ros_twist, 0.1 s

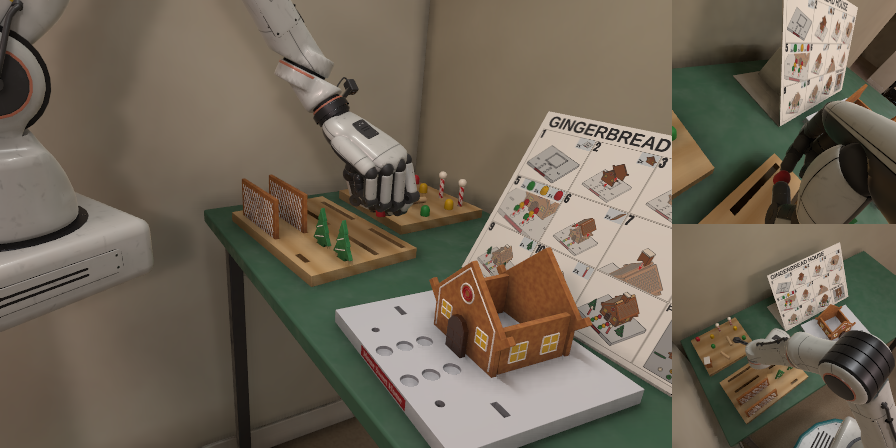R 580 -216 851, 14 -2 -99, 1 -100 2, 4, tips 24 46 155, 26 82 157, 9 62 99, -14 58 88, -30 57 80. Base. Camera -172 -673 1181, 74 55 -37, 61 -80 3

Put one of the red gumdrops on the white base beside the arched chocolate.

twist: {linear: {x: -0.200, y: -0.125, z: -0.003}, angular: {x: -0.03, y: -0.01, z: -0.66}}
gripper: {position: 0.001}
thumb: {thumb_x: 0.000, thumb_y: 0.000, thumb_z: 0.000}
index: {index_x: 0.000, index_y: 0.000, index_z: 0.000}
middle: {middle_x: 0.000, middle_y: 0.000, middle_z: 0.000}
ring: {ring_x: 0.000, ring_y: 0.000, ring_z: 0.000}
little: {little_x: 0.000, little_y: 0.000, little_z: 0.000}
cmd_vel: {linear: {x: 0.000, y: 0.000}, angular: {z: 0.00}}
